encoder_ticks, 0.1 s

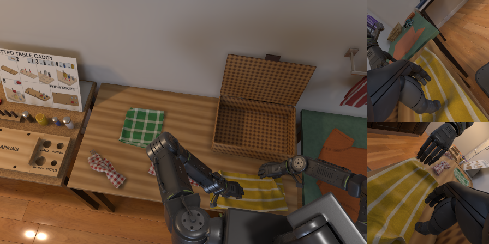R joints 53 35 -102 75 113 -31 -82, 422 -107 88, 4 1 -100, -11 99 0, 43, tips 13 12 105, 17 67 105, 3 67 105, -11 67 102, -23 69 92. L joints 68 27 -138 100 -14 -15 73, 312 51 87, 4 0 -100, -10 99 0, 43, tips 12 -11 104, 17 -67 106, 3 -67 105, -10 -67 102, -23 -69 92. Torso joints 940. Base. Camera -29 219 1420, 45 6 -89, 15 -99 1
2653,2447,884,2905,3329,1691,1113,43,13,12,105,17,67,105,3,67,105,-11,67,102,-23,69,92,2820,2350,473,3182,1884,1881,2883,43,12,-11,104,17,-67,106,3,-67,105,-10,-67,102,-23,-69,92,940,0,0,2048

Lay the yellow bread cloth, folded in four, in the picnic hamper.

2647,2421,884,2882,3329,1690,1119,43,13,12,105,17,66,105,3,67,105,-11,67,102,-23,68,92,2807,2323,477,3165,1895,1870,2885,43,12,-12,104,17,-67,106,4,-66,105,-10,-67,102,-23,-69,91,940,0,0,2048
